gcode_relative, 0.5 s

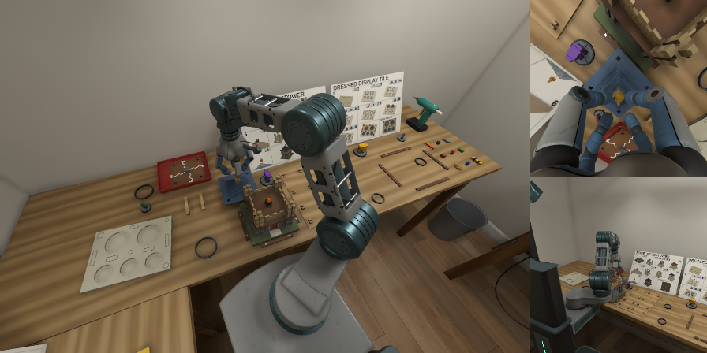R 524 -15 130, 1 0 -100, 13 99 0, 36, tips 0 -27 158, 27 0 158, 0 27 157, -27 0 157. Base. Camera 8 127 705, 57 -30 -76, -46 -89 0

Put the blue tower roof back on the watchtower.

G91 G1 X0.7 Y-0.1 Z-52.8 A-0.2 B0.1 C0.0 S16.9
M100 (thumb) 0.0 11.7 0.1
M100 (index) -10.7 0.0 0.1
M100 (middle) 0.0 -8.9 0.1
M100 (ring) 8.8 0.0 0.1
